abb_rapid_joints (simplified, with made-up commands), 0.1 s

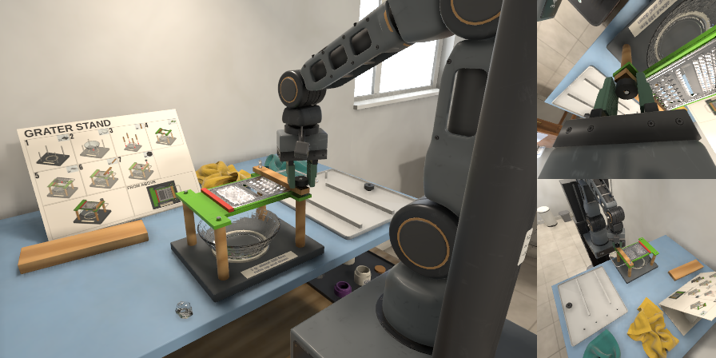R joints -4 -10 128 0 62 34, 355 19 1034, -1 0 -100, 51 86 0, 31. Torso joints 472. Base. Camera -163 478 1305, 76 -55 -36, -59 -81 -2
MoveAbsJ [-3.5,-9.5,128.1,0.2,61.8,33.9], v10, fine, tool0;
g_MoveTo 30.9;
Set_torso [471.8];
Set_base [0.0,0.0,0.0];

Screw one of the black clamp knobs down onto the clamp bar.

MoveAbsJ [-3.5,-9.3,127.8,-0.1,61.4,63.5], v20, fine, tool0;
g_MoveTo 0.0;
